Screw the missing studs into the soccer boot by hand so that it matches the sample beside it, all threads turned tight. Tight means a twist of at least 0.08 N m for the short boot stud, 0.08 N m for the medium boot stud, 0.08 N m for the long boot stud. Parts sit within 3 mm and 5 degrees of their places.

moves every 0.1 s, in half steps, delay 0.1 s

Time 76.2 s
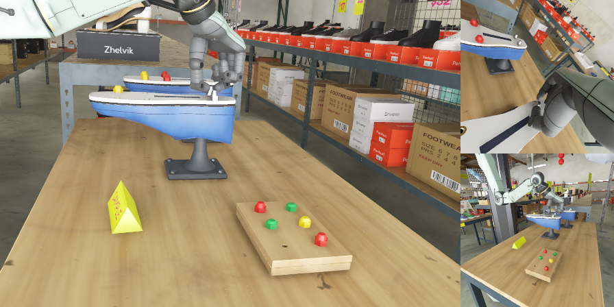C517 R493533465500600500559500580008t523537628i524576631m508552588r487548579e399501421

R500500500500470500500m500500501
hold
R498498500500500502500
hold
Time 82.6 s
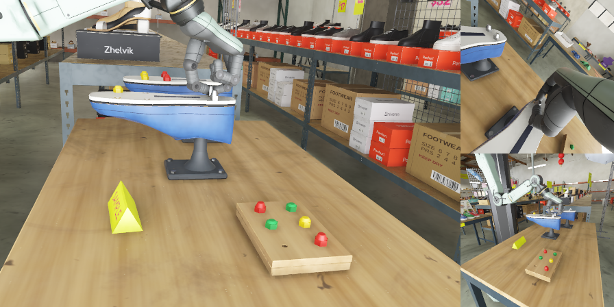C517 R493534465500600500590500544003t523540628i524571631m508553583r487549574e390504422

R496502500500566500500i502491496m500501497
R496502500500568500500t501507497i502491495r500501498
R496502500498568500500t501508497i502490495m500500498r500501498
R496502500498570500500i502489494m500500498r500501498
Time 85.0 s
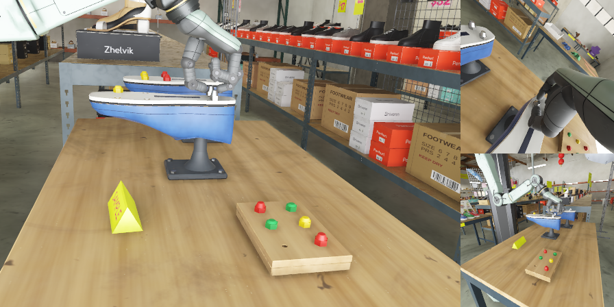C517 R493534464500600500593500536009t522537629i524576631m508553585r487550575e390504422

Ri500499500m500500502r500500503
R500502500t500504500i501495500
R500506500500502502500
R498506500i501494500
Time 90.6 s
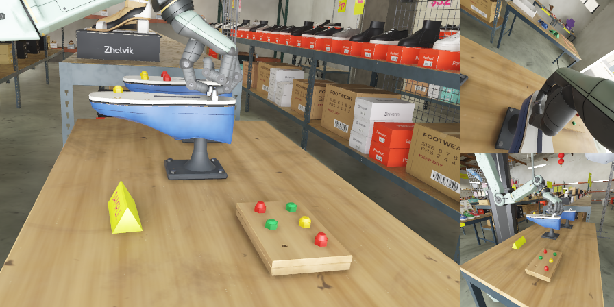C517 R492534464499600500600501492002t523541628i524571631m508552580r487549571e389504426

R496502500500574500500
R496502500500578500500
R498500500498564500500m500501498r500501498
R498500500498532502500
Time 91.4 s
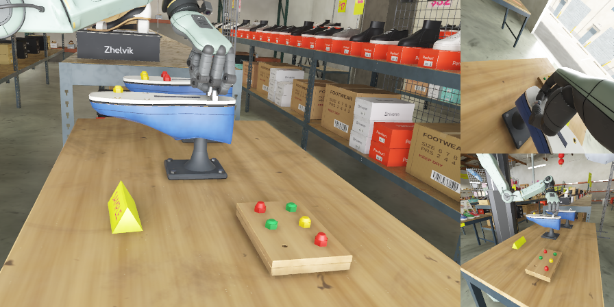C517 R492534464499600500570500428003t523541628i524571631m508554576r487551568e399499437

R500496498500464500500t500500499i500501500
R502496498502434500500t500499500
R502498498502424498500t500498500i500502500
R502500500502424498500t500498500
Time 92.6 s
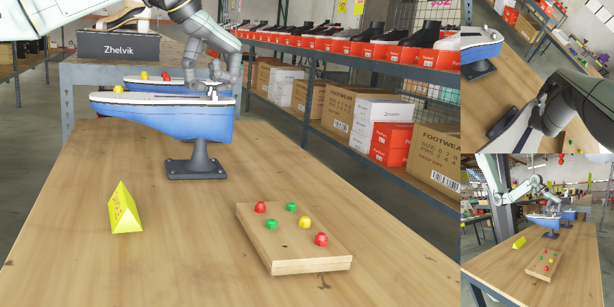C517 R493534465500600499586501551008t522537628i523576631m508553586r487549576e391503422

R500500502502430500500m500500502
R500498502500426500500
R502498502500438502500
R502498500502470502500m500500501
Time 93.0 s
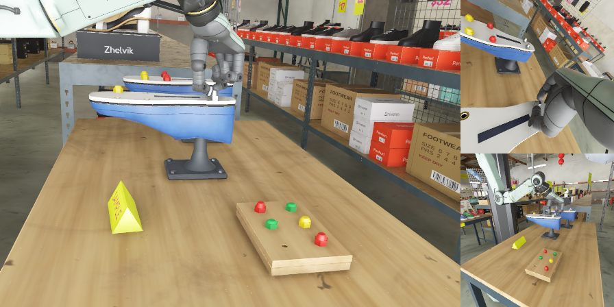C517 R493534465501600500547500588008t522537628i524576630m508553589r487548579e402500421

hold
hold
hold
hold
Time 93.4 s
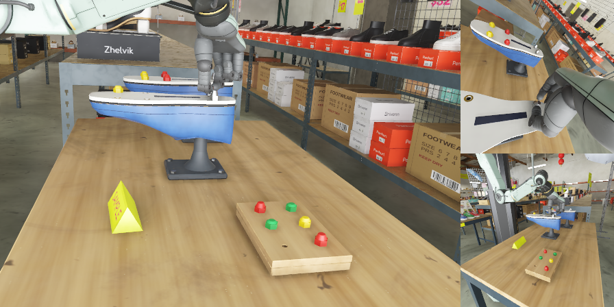C517 R493534465500600500534500594008t522537628i524576630m508552590r487548579e406499421

R500504500t500502500i500497500
R500508500498502500500t500504500i501495500
hold
R500500500500508500500i501495500
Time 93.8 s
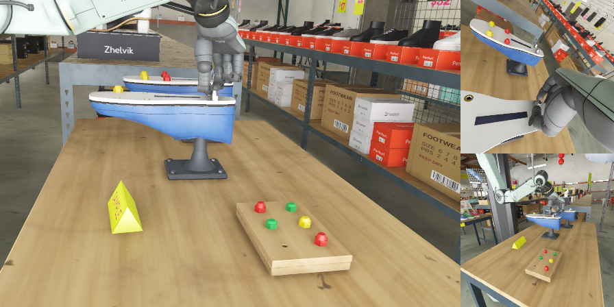C517 R493534465500600500535500594005t522539628i524573631m508552590r487548579e405499421

R500500500500534500500t500499500i500498499
R500502498500562500500t500501499i500497498m500500498r500501498
R498500498500572498500t501504499i501496498m500500496r500501497
R498500498498570498500t501504499r500500497
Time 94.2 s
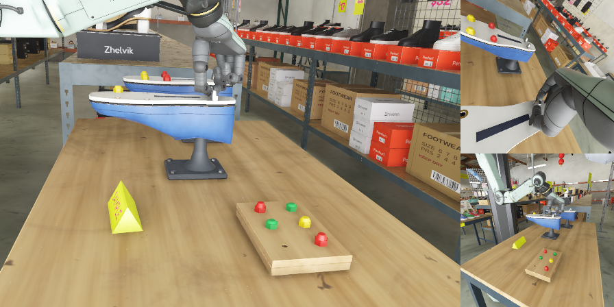C517 R493535465499600500558501582004t522539628i524571630m508553589r487548579e400501421

R498500498500568498500t501504498i501495498m500500496r500500497
R498500498500566498500t501505498i500494497m500500496r500500497
R498502498498564500500r500501497
R498502500498566500500t501506498i501493497m500500497r500501497
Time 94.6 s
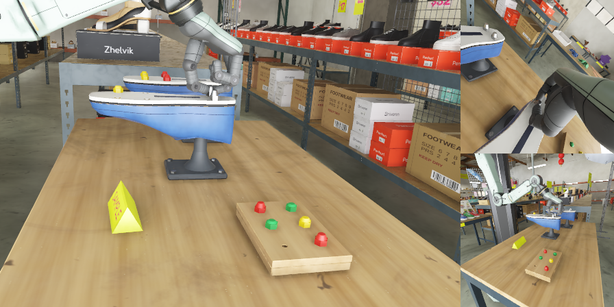C517 R493534464500600500591500541003t522540628i524571631m508553584r487549575e390504422

R496500500500566500500
R496500500500566500500t501507497i502492496m500500498r500501498
R498502500498568500500
R498502500498570500500t500508496i502490495m500501498r500501498
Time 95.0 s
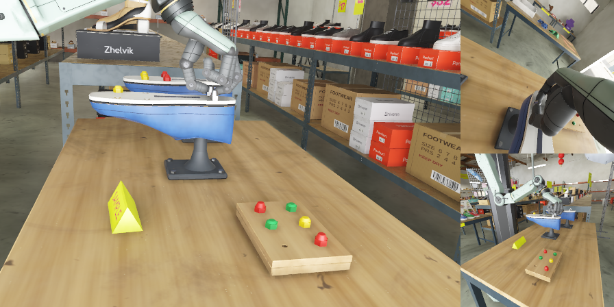C517 R492534464500600500600500492002t523541628i524571631m508553581r487550571e389504426

R498502502500574500500
R498502502500578500500t500510496i501489495m500501497r500500498
R498500502498564500500
R498500500498532502500
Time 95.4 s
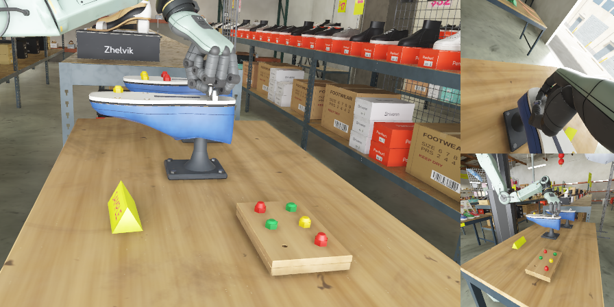C517 R492534464500600500579500439003t523540628i524571631m508554578r487551569e396501434

Ri502489494m500500499r499501499
hold
hold
R500498500500498500500t500506498i501494497
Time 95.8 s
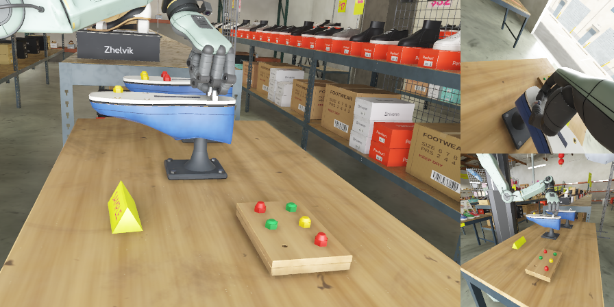C517 R492534464500600499570500428003t523540628i524571631m508554576r486552568e399499437

R500496500500492500500t500501500i500499500
R500496500500464500500t500499500i500501500r501499500
R502498498502434500500
R502500498502424500500t500498500i500502500
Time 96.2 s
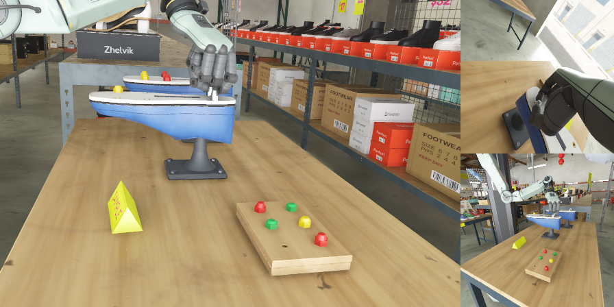C517 R492534464500600499578500438003t523541628i524571632m508554576r486552568e396500435

R502500498500426500500t500498500
R502500500500428500500t500497500i500503500
R502500502502430500500t500498500i500503500m500499502r500500502
R502498502502432500500t500499500
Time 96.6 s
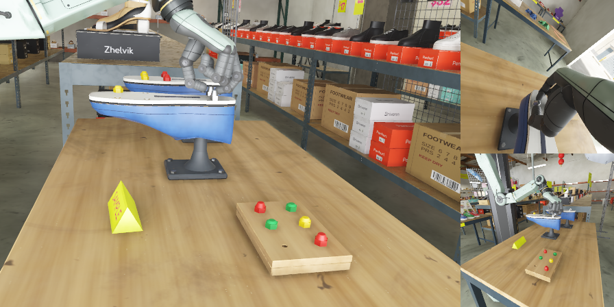C517 R492534464499600499599501490007t523538628i524574632m508554576r487551568e390503426

R502498500502434500500i500501499m500499506r500498506
R502500500502434500500m500500507r500498507
R502500500502436500500t499500500m500500507r500499507
R502500502502434500500m500500506r500500505
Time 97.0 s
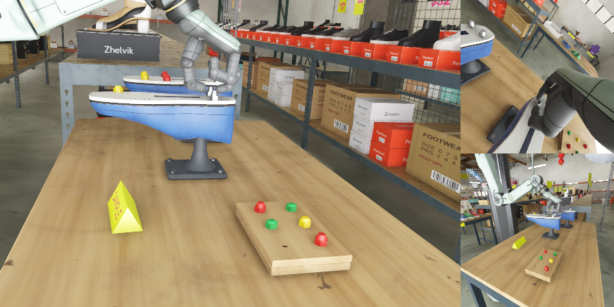C517 R493534464500600499591501540008t523537628i524576631m508553582r487549574e390504422

R502500502502432500500m500500505
R502500502502430502500r500499502
R502500502502426502500
R502498502500438502500r500500501
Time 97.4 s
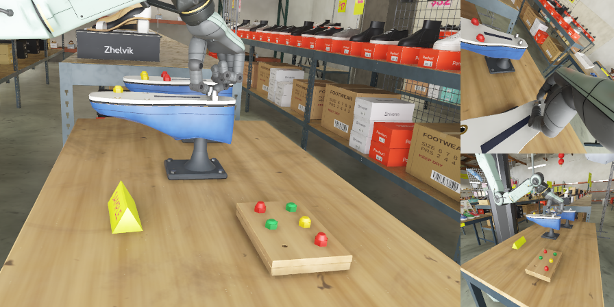C517 R493534465500600499559500581008t522537628i524576631m508553589r487549579e399501421

R500498500500470502500
hold
R498500500
R500500500500500500500
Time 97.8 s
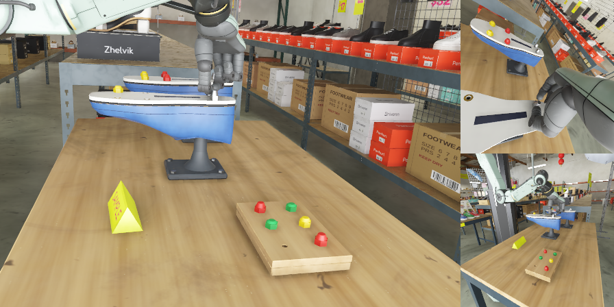C517 R493534465500600499534501594008t522537628i524576631m508553589r487549580e406499421

R500500500
hold
R500502500t500502500i500497500
R500504500500502500500t500504500i500495500
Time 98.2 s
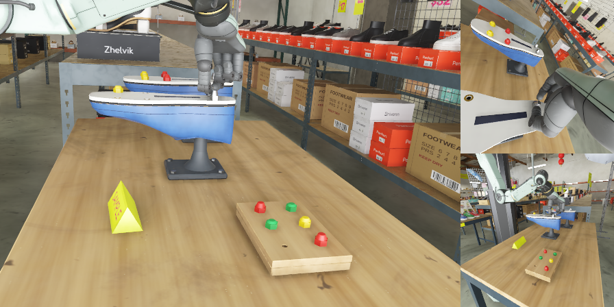C517 R493534465500600499534501594008t522537628i524576631m508553589r487549580e406499421

R500504500i500495500
R498502500502502500500i500495500
R500502500502518500500t500499500i500499499
R500502498500548500500t501502499i501497498m500500498r500500498
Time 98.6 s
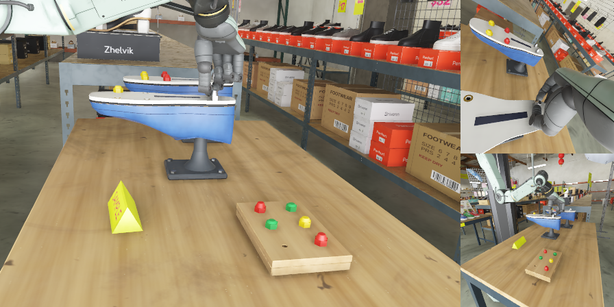C517 R493534465500600500535500594003t522540629i524571631m508553589r487549580e405499421

R498502498498568500500m500500497r500500497
R498502498500572500500t501503499i501496499m500500496r500500496
R496502498500570498500m500500497
R496502498498566498500m500500498r500501498
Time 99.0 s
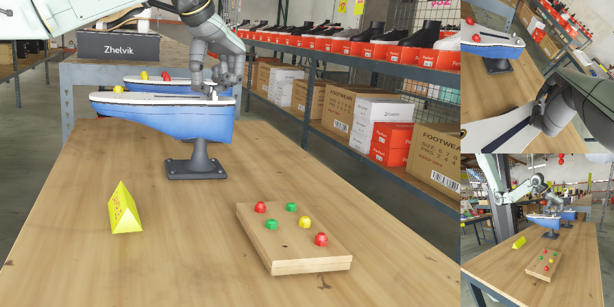C517 R493534465499600500572500569003t522540628i525571631m508553586r487549577e395502421

R496502498500566500500t501504499m500500498r500501498
R496502498500566500500i501495498m500500498r500501498
R496502500498566500500t501505498i501494497m500500497r500500498
R496502500498568500500i501493497r500500498
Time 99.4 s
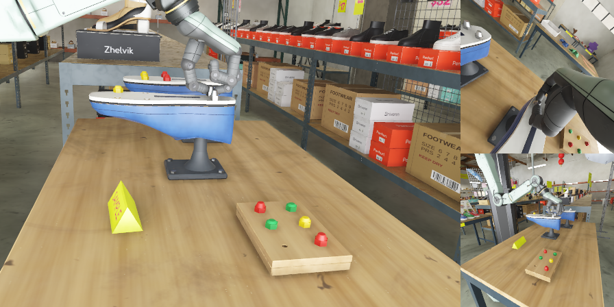C517 R493534464500600501597500525003t522540628i525571631m508553583r487550574e389504423

R496502500498568500500t501505498m500500498r500500498
R496502500498570500500t501506497i501492496m500500498r500501498
R496502500500572500500t500507497m500500498
R496502502500576500500
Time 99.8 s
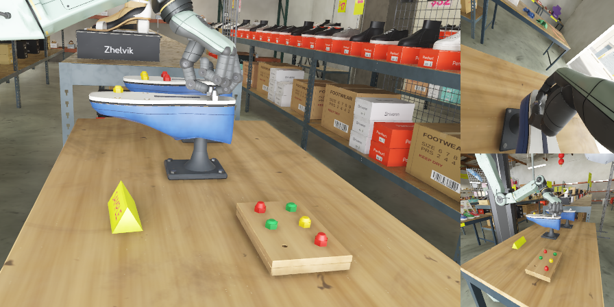C517 R492534464500600500596500473003t523540628i525571631m508553581r487550572e390503428

R498502502498578500500t500508497i501491495m500501498r500500498
R498502502498552500500
R498500500498520500500t500509496i502490494m500501498r500501498
hold
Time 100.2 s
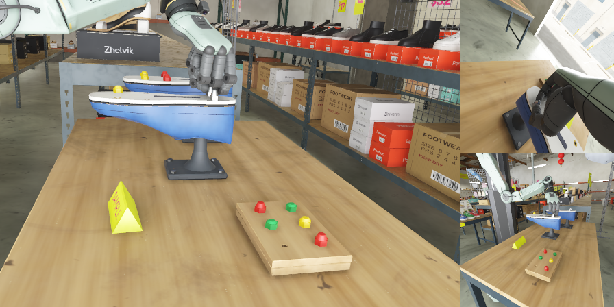C517 R492534464501600500571500430003t523540628i524571631m508554578r487551570e398499436

hold
R500498500t500505498i501493497
R500496500500492502500t500501500i500499500
R500496500500464502500t500499500i500501500
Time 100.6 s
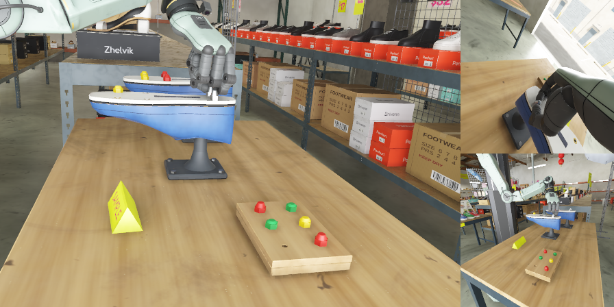C517 R492534464500600500570500429003t523540628i524571631m508554577r487552569e398499436

R502498500500434500500
R502498498502424498500t500498500i500502500
R502498498502424498500t500498500
R502500500502428500500t500497500i500504500m500499503r500498503
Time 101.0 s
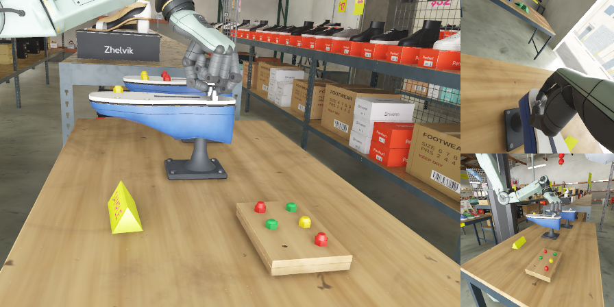C517 R492534464499600500593500463005t523539628i524572631m508554577r487552569e392502430

R502500500502432500500t500499500m500499507r500498506
R502500500502434498500m500500507r500499506
R502500500502434498500m500500507r500499506
R502498500502452500500t500500501m500499506r500499505
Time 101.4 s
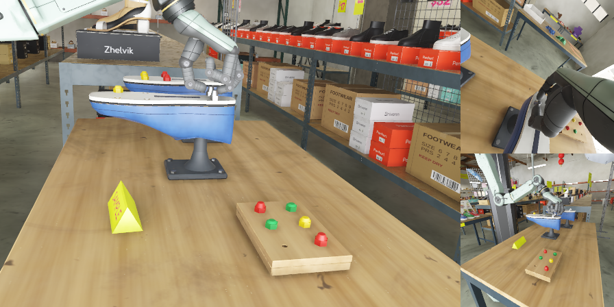C517 R493534464500600500599501516008t523537628i524576631m508553583r487550574e389504424

R502498500500480500500r500499504
Ri500499499
hold
Rt500499500
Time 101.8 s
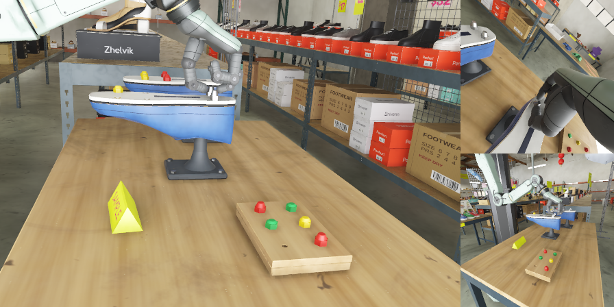C517 R493534464500600499593500537008t523537629i524576631m508552589r487548579e390504422

R498502498502502500500t500503499i500496500
R498506498t500504500
R498506500500502500500i500496501
R500502502500504500500t500503500i501495500
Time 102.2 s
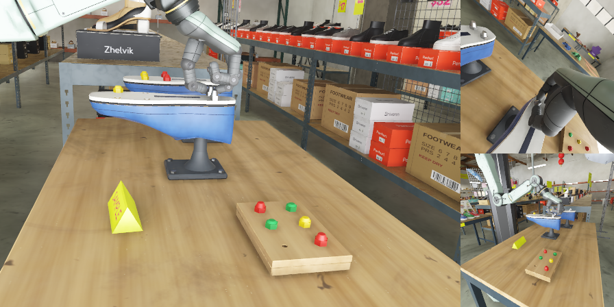C517 R493534464500600500593500536004t523539629i524573630m508552589r487548579e389504422

R500500500500520500500t500498500i500499500
R498502500500544500500t501502498i501496498m500500498r500500499
R496502498500558500500t501507496i501493496m500500496r500500496
R496500500500564500500t501509495i501491495
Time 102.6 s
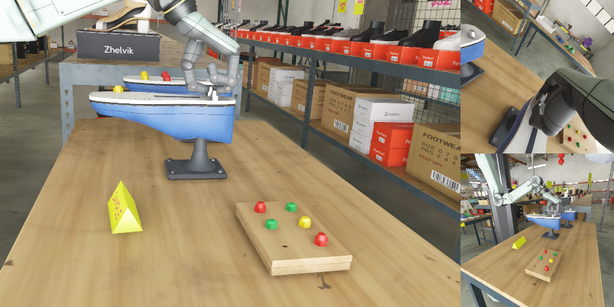C517 R493535464500600501598500519003t522540629i524571631m508552589r487548579e388504423

R496502500500568500500t501508496i502491495m500500496r500500496
R496502500498572500500t501509497i502489495m500500496r500500497
R496500500498574502500m500500496r500500497
R496500502500578502500m500500496r500501497
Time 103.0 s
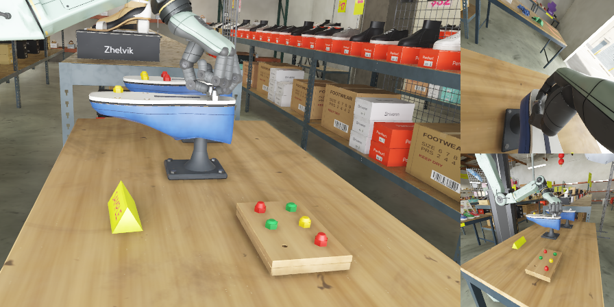C517 R492535464500600501595500468002t523541628i524571631m508552583r487549574e390503428

R498502502500570502500t500509496i502489494m500500496r500501497
R498502500498538500500
Rm500501497r500501497
R500502500500500502500
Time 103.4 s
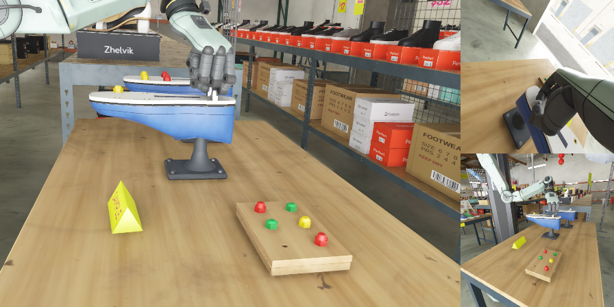C517 R492534464501600501570500429001t523541628i524571631m508552578r487549571e398499436

hold
Rm500501499r499502499
R500500500t500506498i501493496r500501499
R500498500t500501499i500498499m500499500r500499500
R500496500500488500500t500499500i500501500m500499501
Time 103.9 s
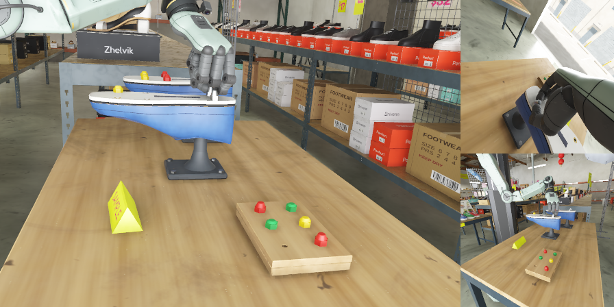C517 R492534464500600501570500428002t523541628i524571631m508554576r486551568e398499436

R500496498500456500500r500499501
R502498498500430500500t500498500i500502500
R502500498500424500500
R502500500502426498500t500497500i499503500
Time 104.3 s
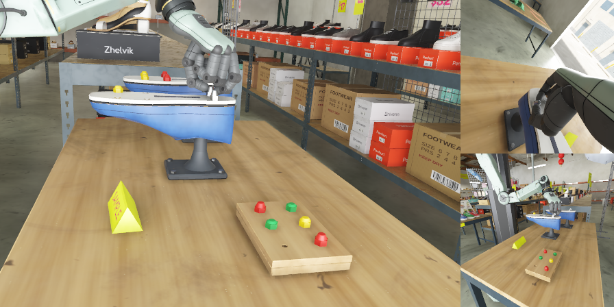C517 R492534464499600500591501459004t523540628i524573631m508553577r487550569e394502431

R502500500502430498500t500498500i500503500m500500502r500500502
R502500500502432498500m500500503r500499503
R502498500502432498500m500499507r500499506
R502498500500432500500i500500499m500500507r500499507
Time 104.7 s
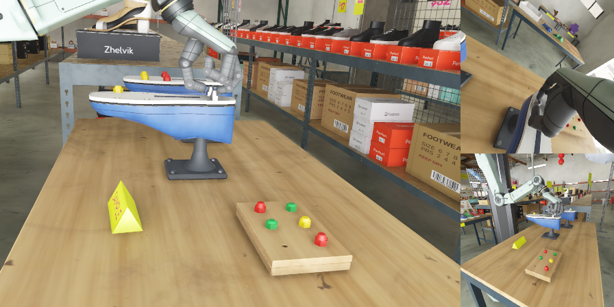C517 R492534464500600500599500511008t523538628i524576631m508553579r487549571e388504424

R504500500500434500500t499500500m499500507r500499506
R504500502502436500500m499500505r500500504
R502500502502434500500m500500504
R502498502502432500500r500500502
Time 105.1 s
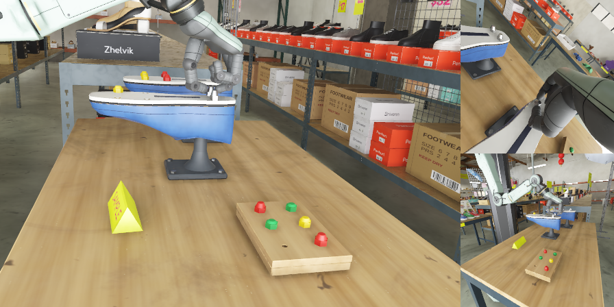C517 R493534465500600500581500558007t522537628i524576630m508552588r487549578e392503422

R500500500502428500500
R500500502502426500500
R502498502500444502500
R502498500500476502500
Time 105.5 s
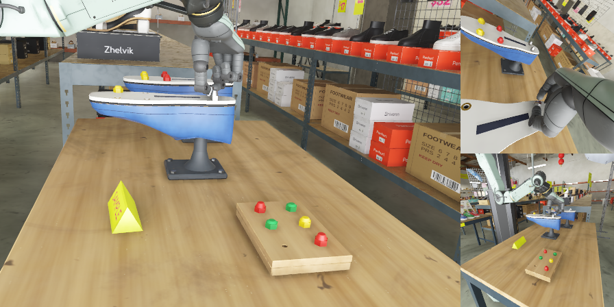C517 R493534465501600500540499592008t522537628i524576630m508552589r487548580e402500421

hold
hold
hold
hold
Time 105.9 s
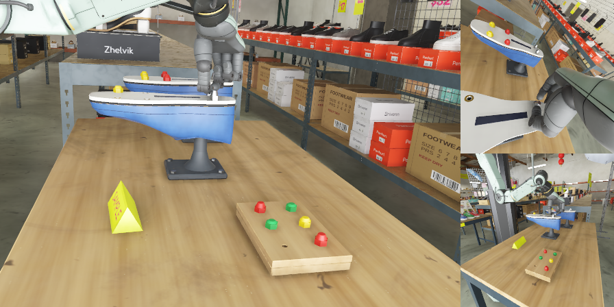C517 R493534465500600500534500594008t522537628i524576630m508552589r487548580e406499421

R500504500t500501500i500498500
R500506500500502500500t500504500i500495500
R500504500500504500500
R500502500500508500500i500495500
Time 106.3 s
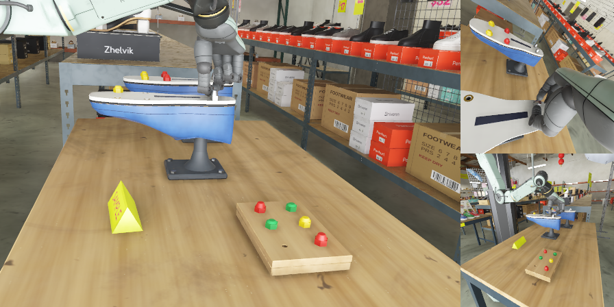C517 R493535465500600500536500593004t522540628i524573631m508552589r487548580e405499421

R500500500498534500500t500497500i500499500
R500502498498562500500t501501499i501497498m500500499r500500499
R498502498500572500500t501502499m500500497r500500497
R496500498500570500500t501504499i501497499m500500496r500500496
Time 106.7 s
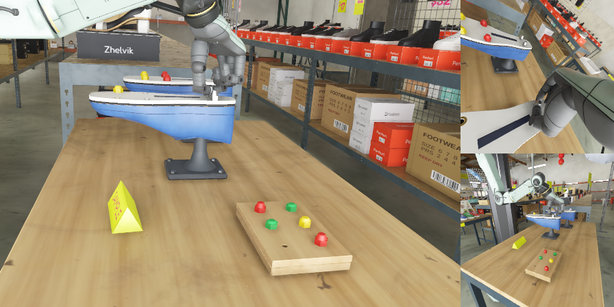C517 R493535465499600500564501577004t522539628i524571630m508553589r487548579e399501421

R496500498500568498500t501504499i501496499m500500496r500500496
R498500498500566498500t501504499i501494498m500500496r500500497
R498500500500564500500t501505498m500500496r500501497
R496502500498566500500t500506498i500493497m500500497r500501497
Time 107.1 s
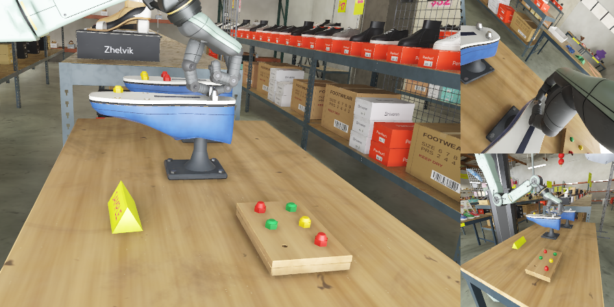C517 R493535464499600501593500536003t523540628i525571631m508553583r487549574e390504422

R496502500498566500500t501507497i501492496m500500497
R496502500498566500500r500501498
R496502500498568500500t501508497i502491496m500501498r500501498
R496502500500572500500
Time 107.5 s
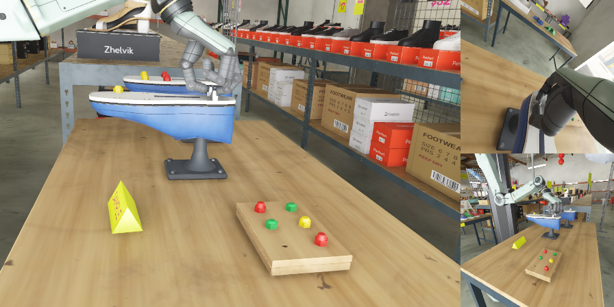C517 R492535464500600500599500485002t523540628i524571631m508553580r487550571e389504425

R496502500500574500500t500509497i501490495m500501498r500501498
R498502502498576502500
R498502502498564502500t500509496i502489494m500500498r500501498
R498502500498532502500
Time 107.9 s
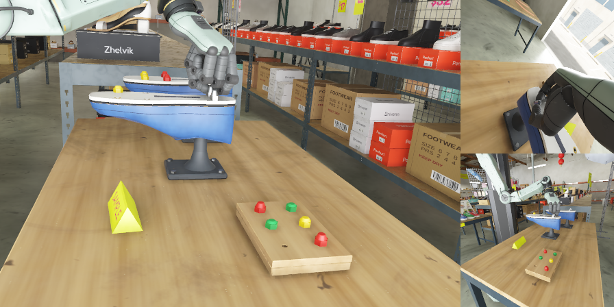C517 R492535464500600500576500435003t523541628i524571631m508554578r487551569e396501434

R500502500500508502500
hold
hold
R500498500t500505498i501494497
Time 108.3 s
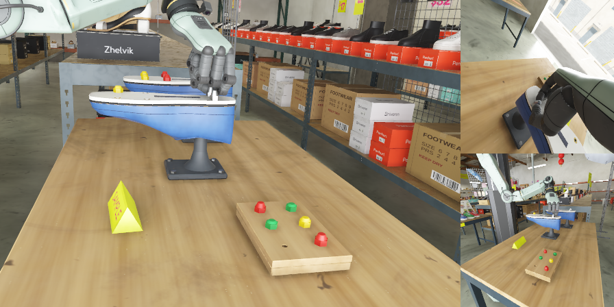C517 R492535464500600500570500428003t523541628i524571631m508554577r487552568e398499436

R500496500500492500500t500501500i500499500
R500496500500462500500t500499500i500501500
R502498498500434500500
R502498498500424500500t500498500i500502500
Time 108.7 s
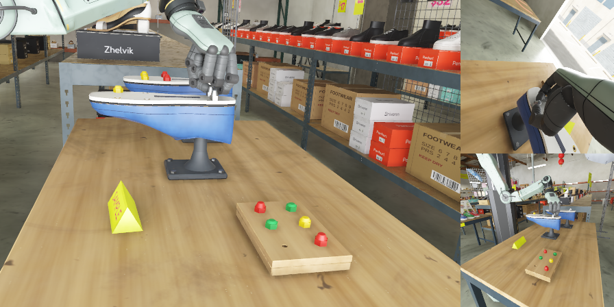C517 R492534464499600500582501443003t523540628i524572631m508554577r487552568e396500434

R502498498500426498500t500498500
R502500500502428498500t500497500i500503500m500500501r500499501
R502500502502430500500t500498500i500503499m500499506r500498505
R502500500502434500500m500500507r500497508
